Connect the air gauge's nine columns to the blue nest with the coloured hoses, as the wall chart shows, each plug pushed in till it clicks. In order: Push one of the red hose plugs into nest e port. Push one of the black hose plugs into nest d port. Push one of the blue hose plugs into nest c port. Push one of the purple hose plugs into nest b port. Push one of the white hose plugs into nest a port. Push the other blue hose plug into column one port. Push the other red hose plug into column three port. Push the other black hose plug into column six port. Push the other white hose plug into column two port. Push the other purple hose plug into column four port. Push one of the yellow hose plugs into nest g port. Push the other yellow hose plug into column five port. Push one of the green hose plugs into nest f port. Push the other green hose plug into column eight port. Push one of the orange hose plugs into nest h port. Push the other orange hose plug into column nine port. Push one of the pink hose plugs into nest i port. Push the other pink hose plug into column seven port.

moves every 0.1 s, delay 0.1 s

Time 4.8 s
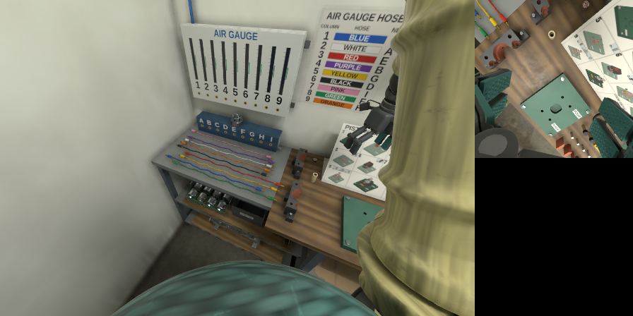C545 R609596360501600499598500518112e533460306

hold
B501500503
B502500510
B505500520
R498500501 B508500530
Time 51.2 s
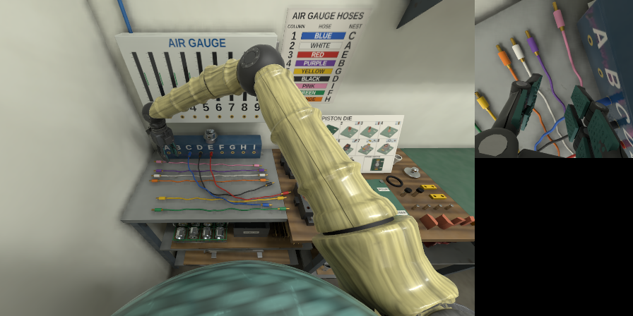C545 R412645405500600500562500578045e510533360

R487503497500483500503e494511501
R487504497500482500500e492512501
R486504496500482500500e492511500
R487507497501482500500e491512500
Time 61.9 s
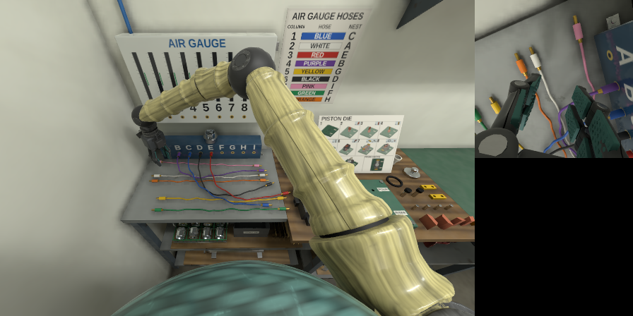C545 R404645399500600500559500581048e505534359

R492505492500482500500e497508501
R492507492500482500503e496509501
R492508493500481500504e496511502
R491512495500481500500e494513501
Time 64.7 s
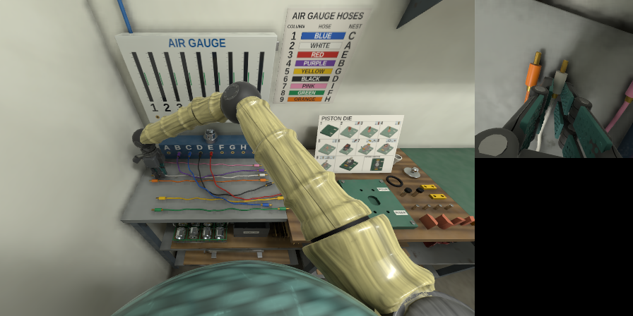C545 R398668394500600500501500600013e499554361

R501465502500509500500e505480499
R502472502500515500500
R502477504499518500500
R501480504499518500500
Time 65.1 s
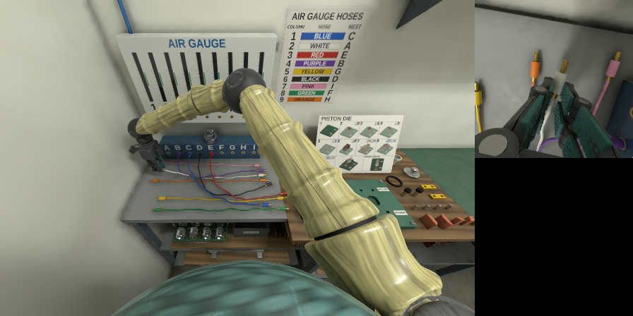C545 R398655395499600501518500598013e501545360

R501482503500518500500
R502485503500518499500
R502488503500518499500e500491497
R502490504500518500500
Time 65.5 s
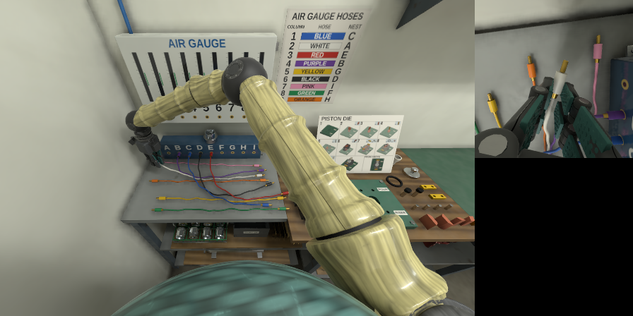C545 R399648397500600500543500590013e501539359

R502493504500518500500
R502494504500518500500
R501496503500518500500
R501498503500518500500
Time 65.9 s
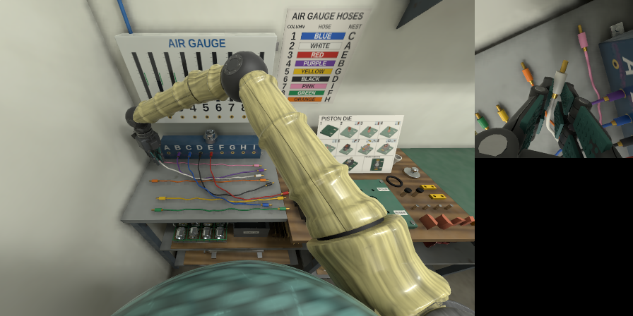C545 R400645398500600500566500575013e501535358

R502501504500518500500e499499499
R501501504500518500500
R502502503500518500500
R501502503500518500500
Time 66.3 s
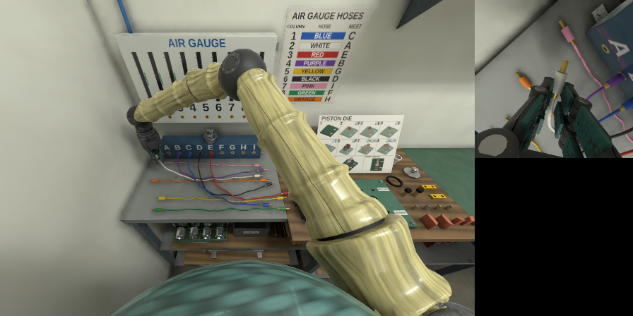C545 R400645400500600500584500554013e500534356

R501502502500518500500
R502501503500518500500
R502501504500518500500e498499499
R502501504500518500500e499500500
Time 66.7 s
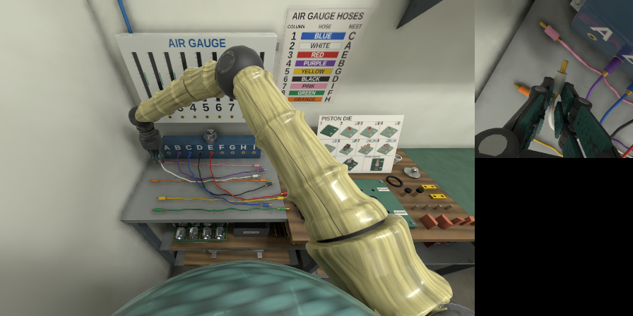C545 R401646401500600500595500530013e498532355

R502505505500518500500
R501508508500517500500
R501518512500513500500
R500525515501507500500
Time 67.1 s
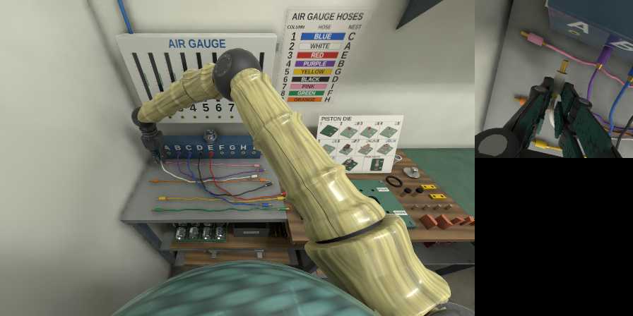C545 R402649404500600500600500504013e496534355

R500524514501503500500
R500517509
R501507504
R500502501
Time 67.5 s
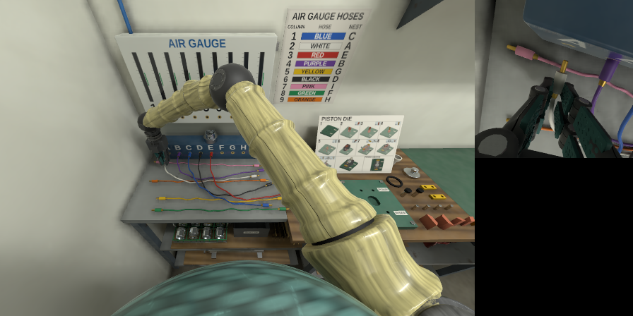C545 R402658409500600500600500500013e493541356

hold
hold
R499499504
R497498507e499507501
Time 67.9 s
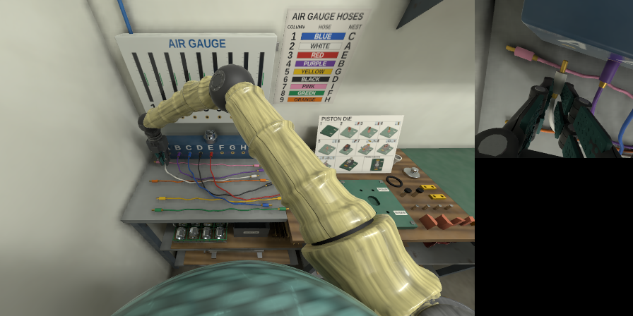C545 R402658409500600501600500500013e493542356

R498499508e500507501
R499500507e500506501
R500501507
R500503506
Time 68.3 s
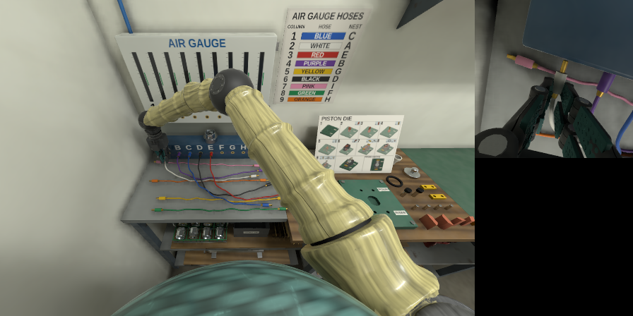C545 R401658413500600501600500500013e493544356

R500502506
R500500505501500500500
R500500505
hold
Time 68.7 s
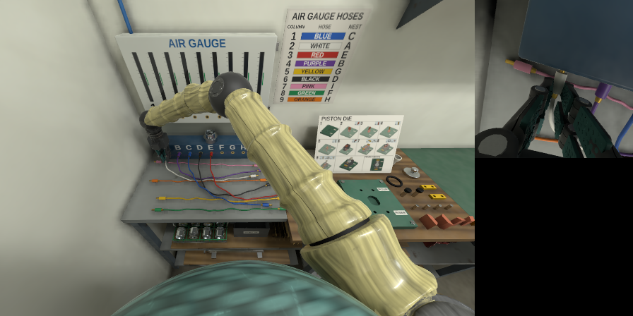C545 R401658415500600501600500500013e492546357

hold
R500499507
R500499511
R500499513
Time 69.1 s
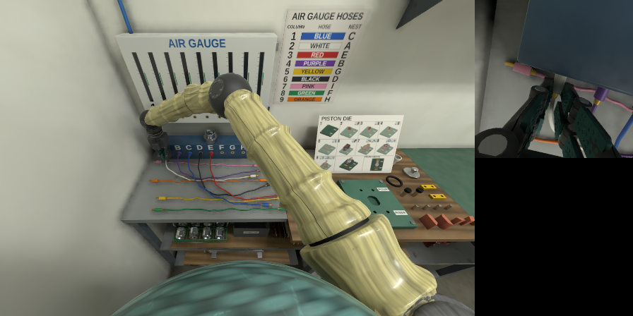C545 R401658416501600500600499500013e492547357

R500500513
R500500513
hold
R500500506502500501500
